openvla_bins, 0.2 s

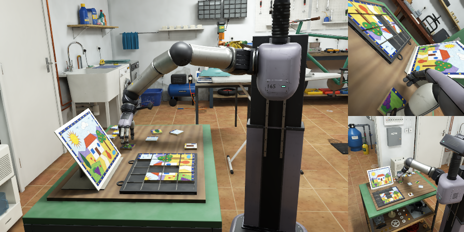R -185 100 1205, 4 96 27, -23 27 -93, 63, tips 13 2 105, 20 77 105, 6 77 106, -8 34 55. Base. Camera 1266, -4 -96 -27

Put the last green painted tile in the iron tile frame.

125 128 132 127 124 126 200 128 128 128 128 128 128 128 128 128 128 128 128 128 128 128
